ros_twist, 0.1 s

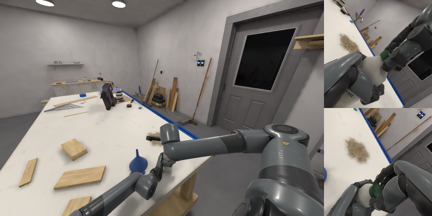R 465 -353 149, 0 -2 -100, 65 -76 1, 28, tips 16 22 124, 25 69 125, 6 65 125, -14 61 121. L 456 -391 84, -27 -96 -9, -96 27 0, 16, tips 19 -36 119, 26 -68 121, 6 -69 122, -15 -72 120. Camera 123 -53 599, 74 -54 -40, -59 -81 0

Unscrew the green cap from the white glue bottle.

right_twist: {linear: {x: 0.000, y: 0.000, z: 0.000}, angular: {x: 0.00, y: 0.00, z: 0.00}}
right_gripper: {position: 0.009}
right_thumb: {thumb_x: 0.020, thumb_y: 0.170, thumb_z: -0.090}
right_index: {index_x: -0.010, index_y: -0.101, index_z: -0.049}
right_middle: {middle_x: 0.000, middle_y: -0.053, middle_z: -0.029}
right_ring: {ring_x: 0.000, ring_y: 0.000, ring_z: 0.000}
left_twist: {linear: {x: 0.000, y: 0.000, z: 0.000}, angular: {x: 0.00, y: 0.00, z: 0.00}}
left_gripper: {position: 0.001}
left_thumb: {thumb_x: 0.000, thumb_y: 0.000, thumb_z: 0.000}
left_index: {index_x: 0.000, index_y: 0.000, index_z: 0.000}
left_middle: {middle_x: 0.000, middle_y: 0.000, middle_z: 0.000}
left_ring: {ring_x: 0.000, ring_y: 0.000, ring_z: 0.000}
